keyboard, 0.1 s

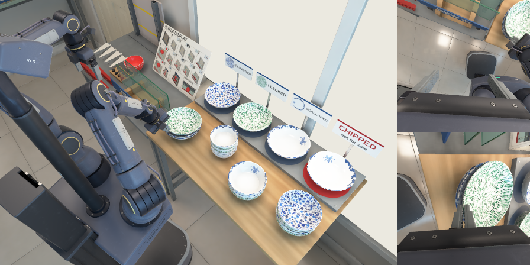R -206 999 839, 32 91 28, 68 -42 60, 3. L -492 702 907, 0 100 0, 83 0 -56, 110. Base. Camera 1084, -4 78 63, 100 5 0

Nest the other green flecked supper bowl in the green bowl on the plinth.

R> d2 r8 w1 k1 j1 x3
